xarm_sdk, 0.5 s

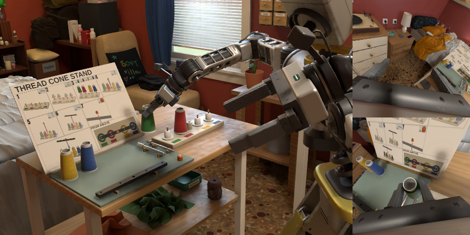R 504 -382 941, 72 -9 -69, -13 -99 0, 39. L 299 381 1184, 88 -9 -46, -3 -99 12, 110. Base. Camera 371 958 1407, 2 -94 -34, -100 -1 -4
right.set_servo_cartesian([504.0, -382.2, 941.4, -179.8, -46.6, -7.4])
right.set_gripper_position(299)
left.set_servo_cartesian([298.8, 380.9, 1183.6, 165.1, -61.4, 11.3])
left.set_gripper_position(850)
base.move(0.0, 0.0, 0.0)

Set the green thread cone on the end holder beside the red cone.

right.set_servo_cartesian([441.7, -431.8, 941.7, -180.3, -46.6, -11.8])
right.set_gripper_position(223)
left.set_servo_cartesian([298.7, 381.0, 1183.6, 165.1, -61.4, 11.3])
base.move(0.0, 0.1, 0.0)
